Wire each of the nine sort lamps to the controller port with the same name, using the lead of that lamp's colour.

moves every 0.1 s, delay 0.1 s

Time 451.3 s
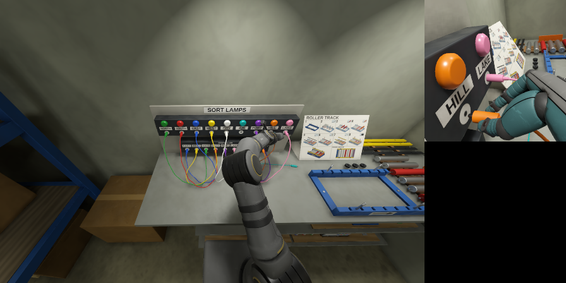C541 R590625413506560580600500493005t512526606i513548607m505538553e523572312 E500542

R500500505500502500500
R499500505500503500500
hold
Rt502514496i503485495
Rt502516495i503483494
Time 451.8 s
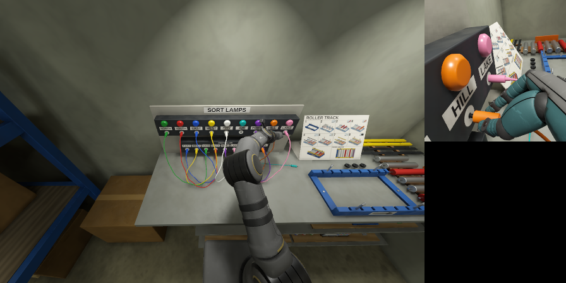C541 R589625414508560579599500490004t512526605i513548607m505538553e523574314 E500542

Rt502517494i503481492
Rt503519493i503479491
Rt503520493i503478491
R499500502501499500500t504530486i505469483m500500501
R500500502501498500500t506539479i509461475
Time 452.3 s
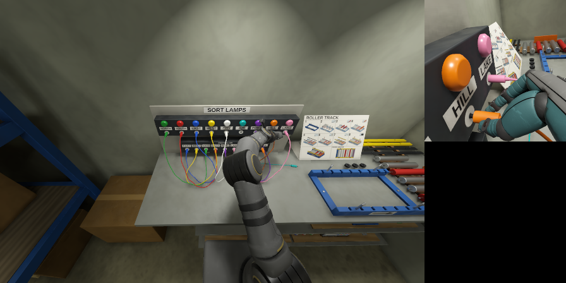C541 R589625414509560579599500489004t512527605i513548607m505538553e523574314 E500542

R500500504502499500500t507539478i509461473
R498500506501502500500
R496500508501506500500m500500499
R494500510500507500500
R494500510500506500500
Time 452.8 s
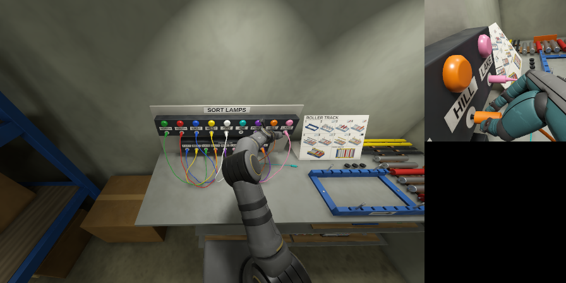C541 R589624415510559580599500487002t510528605i513548606m505538553e522575314 E500542

hold
hold
hold
R496501507t512536480
hold
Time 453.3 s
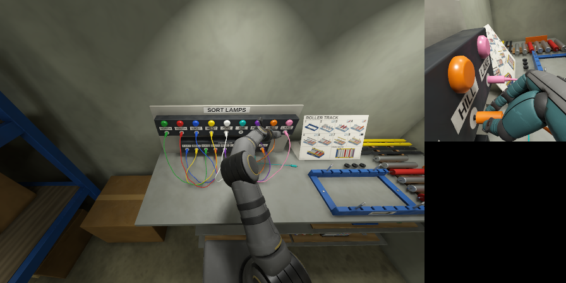C541 R589624416515559579598500481001t508530604i513549607m505538553e521577316 E500542

R496501507501499500500
R496502508503500500500
R496503508505500501500
R495504509504500501500
R496503509503501500500
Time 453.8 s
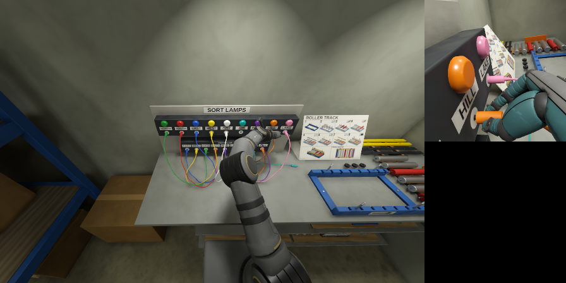C541 R589624416516558580598500480001t508530604i513549607m505538553e520578316 E500542

hold
hold
R496501509t513536480i510460474
hold
hold
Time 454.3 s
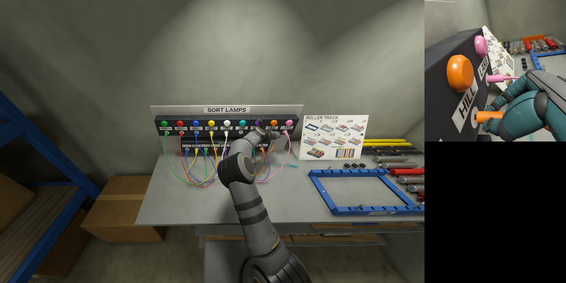C541 R589625417518556581598500478001t508530604i513549607m505538553e519579317 E500542

Rt510536479
R497502508t505520492i505477490
R498501506t501500500i500499500
R498501504t501498500i500501500
R500500501t502497500
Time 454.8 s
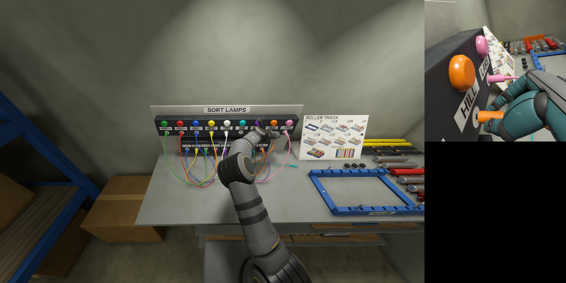C541 R588625417518556581598500478002t506530603i513551607m505538553e519579317 E500542

R502500497t501497500i500499499
Rt501497500i500501499
Rt503492500i500508497m500499504
Rt504492500i500511496m500499503
Rt504496501i500510495m500499506
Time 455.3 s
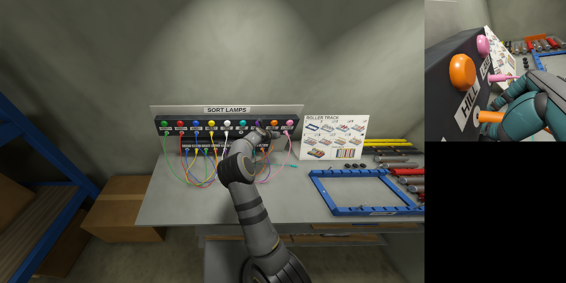C541 R589625416517556581598500479008t508525604i513553607m505538553e519579315 E500542

R501499500i499503499m500500504
R501499499500499500500i500498502m500500505
R502500496499496500500t501501500m500500504
R502501491499492500500m500500502
R504502487498489500500i500498500m500500502
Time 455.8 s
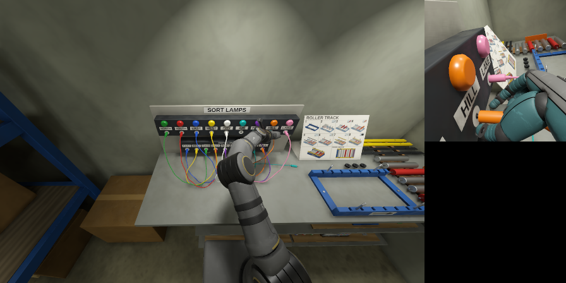C541 R589625416516556581598500480015t512521605i513559605m505537561e519578315 E500542

R504502484498487500500m500500501
R504503484497486500500
R503503485498487500500
R502502489498491500500
R501501494499495500500
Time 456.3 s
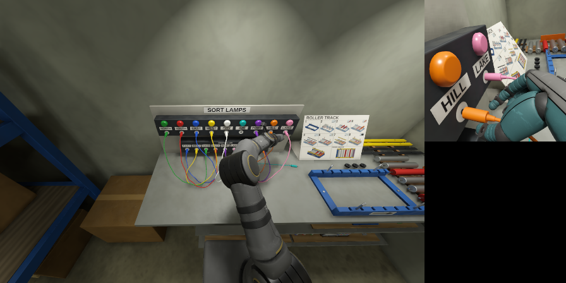C541 R589626410501558581600500498013t513521604i513558605m505536562e521571311 E500542

hold
hold
hold
Rt500502500i500497500
R500500500500500501500t500504500i500495500
Rt500504500i500495500
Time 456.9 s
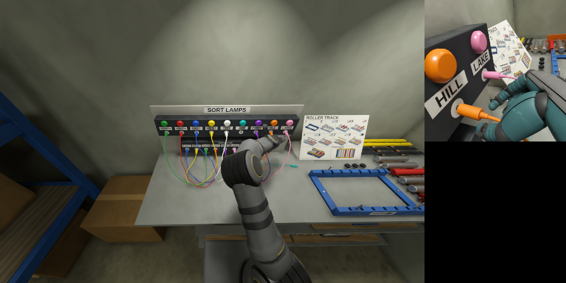C541 R589626409499559581600500501012t513522604i513556606m505536562e521570310 E500542

Rt500504500i500494500
Rt500504500i501494500
Rt500504500
Rt500504500
Rt500501500i500498500
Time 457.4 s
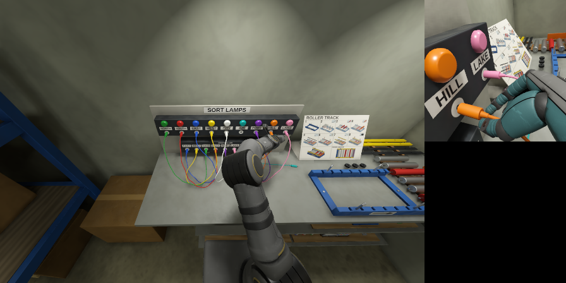C541 R589626409498559581600501501002t513528604i514548606m505536562e522570310 E500542

Rt500504499i500494498m500500499
R500500502t500502500i500499500m500500501
R500500503t500503499i501497499m500500499
R499500505t500507498i501493498m500500498
R499500506t501510497i502489496
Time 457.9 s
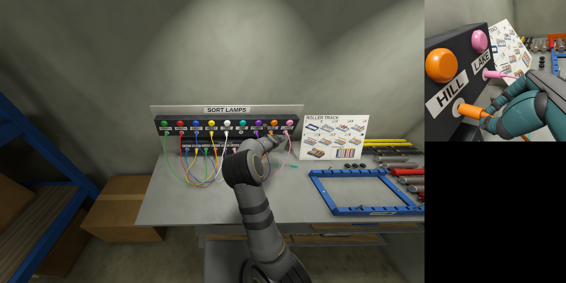C541 R589626409499559581600501501000t513530604i514546605m505537562e522570310 E500542

R499500507t502510497i502489496m500500497
Rt502511496i502489495m500500497
R498500506t502510497i502490496
R498500506t502509497m500500497
Rt502510497i501489496
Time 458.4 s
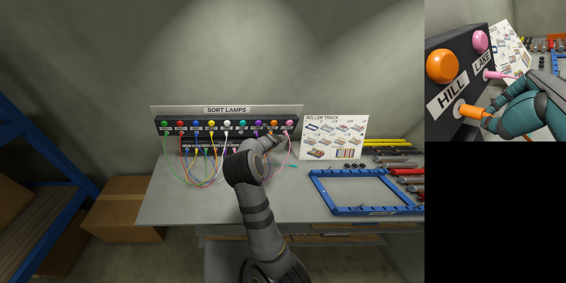C541 R589626410499559581600501501000t512531604i515545605m505537558e522571311 E500542

Ri501489496m500500497
Rt502511497
R498500506t503514495i503486494m500500498
R498500508t503515494i503485493m500501498
R497500511t503515494
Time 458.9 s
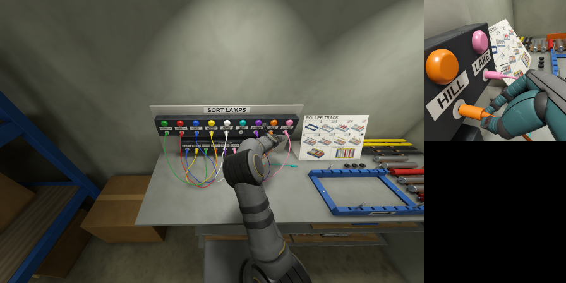C541 R589626410499559581600501501000t512532604i516544605m505537554e522571311 E500542

R496501513
R496501513i502490496
R495501515
hold
hold
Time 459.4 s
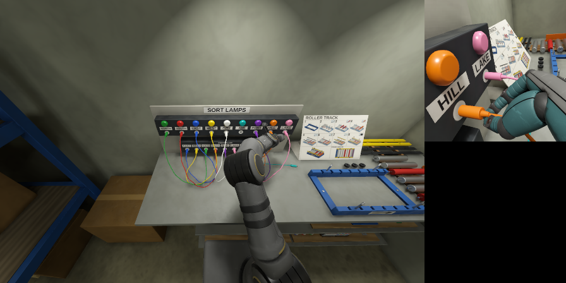C541 R590626412500559580600500500000t509534603i515538602m505538553e523571313 E500542

R495501513
R497501509
R498501506
R498501504
R498500503
hold
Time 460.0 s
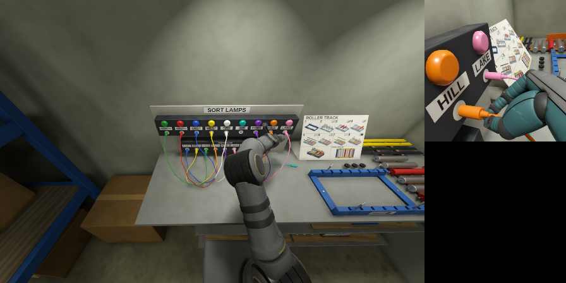C541 R590626411499559581600500501000t509534603i515538603m505538553e523571312 E500542

hold
R499500504
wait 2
R499500503t505511496i501494497
R499500502t504502499i499503500m500499504
R499500501t504492501i498514502m500500505
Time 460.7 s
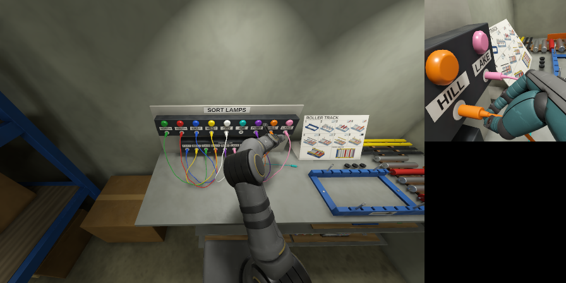C541 R590626410499559581600501501000t509534603i515538603m505538553e523570311 E500542

R499500500t504489501i498516502m500498506
Ri498515502m500500506
hold
R500499499t500498501i500503501m500500502
R501499498m500500501
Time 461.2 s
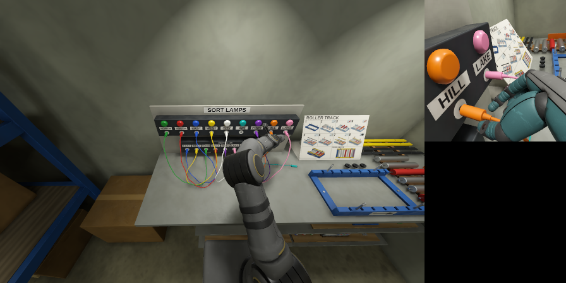C541 R589626410499559581600501501010t513524604i513556605m505537562e522570311 E500542

R501499497i500499500
R501499497
hold
hold
R501499499
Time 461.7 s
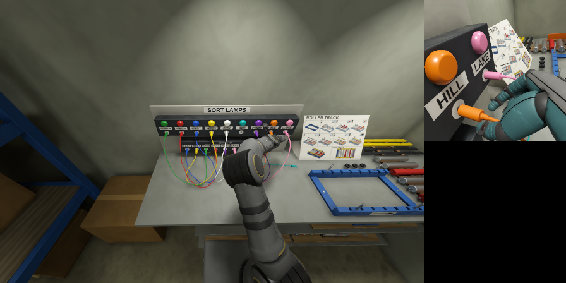C541 R589626409498559581600501502011t513523605i513556606m505537562e522570310 E500542

hold
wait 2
R500500500t500506500i500494500
R498500501500500499500
Rt500506500i501494500
Rt500502499i500497499
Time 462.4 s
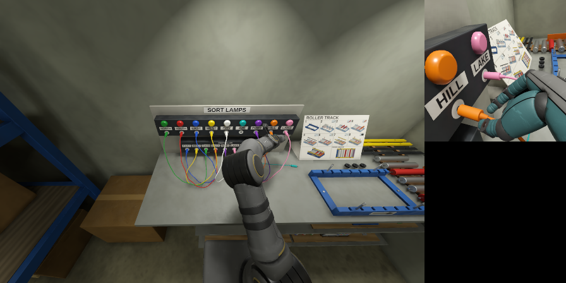C541 R589626409499559581600500502004t513528605i513551606m505537562e522570310 E500542

Rt500506498i501493498m500500499
Rt500502499i500498499m500500501
Rt500506499i501495499m500500499
Rt501510497i502491497m500500497
Rt501511496i502489496m500500497
R500500501t501511496m500500497
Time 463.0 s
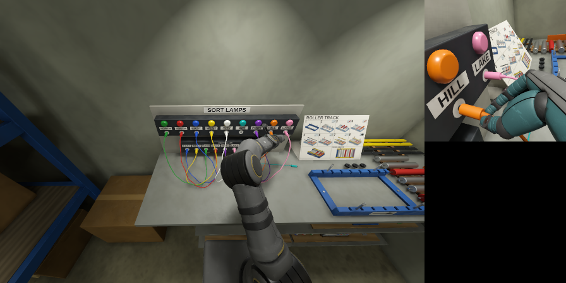C541 R589626409499559581600500501000t513532604i514546605m505537560e521570310 E500542

R500500503m500500497
R499500505
R499500506m500500497
R499500508
hold
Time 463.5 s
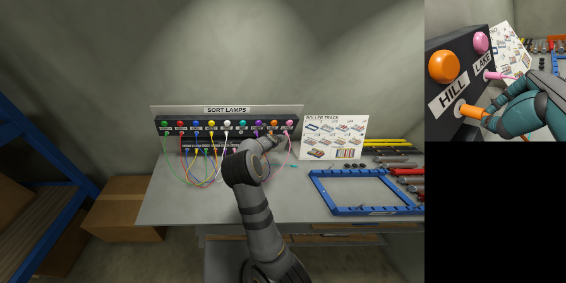C541 R589625410499559581600500501000t512532604i514546605m505537556e521571311 E500542

R499500507m500500498
hold
hold
R498500508t503512496i502488495m500501498
R498500510t503513495i502486494
R497500512t503514495
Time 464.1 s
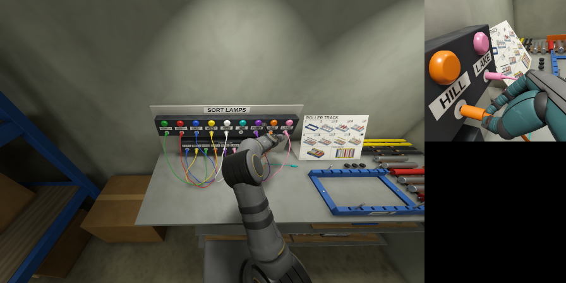C541 R589625410500559581600500501000t511532604i514546605m506537553e522571311 E500542

R497501513
R496501514
R495501515
R496501513
hold
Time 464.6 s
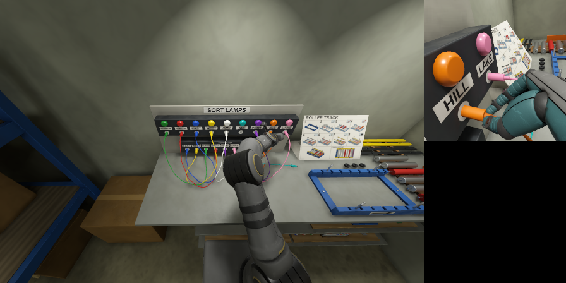C541 R589625412500559581600500500000t510533603i513546605m506538552e523571312 E500542

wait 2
R497501508500499500500t504511496i502488495m500500501
R499501504t503501499i501498499m500499504
R500500502500500500500t503490501i500509501m500499507
R501499499t502486501i499512501m500499508
R501494491t501486501i499513501
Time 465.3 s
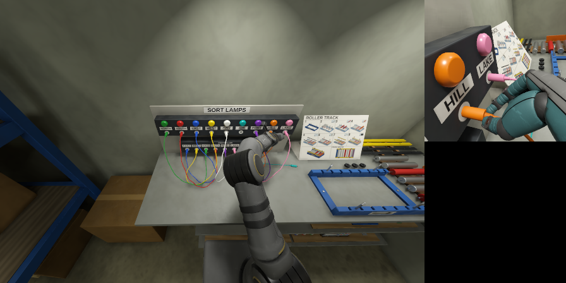C541 R589625412500559581600500500003t512529604i513551605m506537558e522571311 E500542

R502489482t500493500i499510500
R501483473i500503500m500500502
R502480469499499499500i500499500
R505480469497498498500
R510483471495496496500
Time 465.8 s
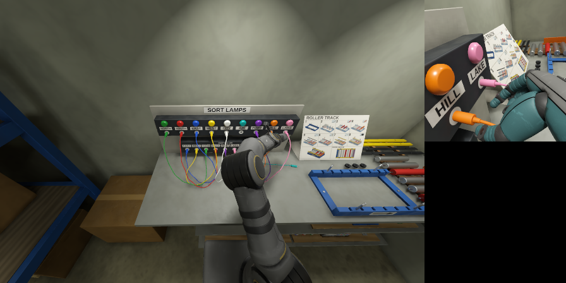C541 R589620404500559581600499500017t513519604i513561605m506536562e521566306 E500542

R517488477492493492500
R523493482489491489500
R528496487486489487500
R530498489484488486500
R530499491484487486500
